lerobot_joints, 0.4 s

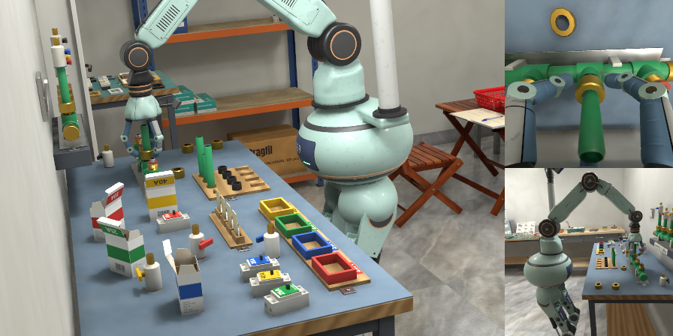R joints -4 39 91 -1 46 -54, 548 39 100, 0 0 -100, 53 85 0, 46, tips 0 -31 146, 27 16 146, -27 15 146. Torso joints 319. Base. Camera 714 1767 574, -24 -92 -30, -96 27 -8
{"j1.pos": -4.1, "j2.pos": 38.7, "j3.pos": 91.5, "j4.pos": -0.6, "j5.pos": 45.6, "j6.pos": -53.8, "grip.pos": 32, "thumb_x.pos": 0.0, "thumb_y.pos": -31.0, "thumb_z.pos": 146.3, "index_x.pos": 26.5, "index_y.pos": 15.9, "index_z.pos": 146.3, "middle_x.pos": -26.8, "middle_y.pos": 15.3, "middle_z.pos": 146.3, "t1.pos": 318.9, "forward.pos": 0.0, "left.pos": 0.0, "turn_left.pos": 0.0}

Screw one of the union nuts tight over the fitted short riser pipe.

{"j1.pos": -4.2, "j2.pos": 38.6, "j3.pos": 91.7, "j4.pos": -1.0, "j5.pos": 45.3, "j6.pos": -102.6, "grip.pos": 33, "thumb_x.pos": 0.0, "thumb_y.pos": -31.4, "thumb_z.pos": 146.1, "index_x.pos": 26.7, "index_y.pos": 15.9, "index_z.pos": 146.3, "middle_x.pos": -26.9, "middle_y.pos": 15.4, "middle_z.pos": 146.2, "t1.pos": 318.9, "forward.pos": 0.0, "left.pos": 0.0, "turn_left.pos": 0.0}
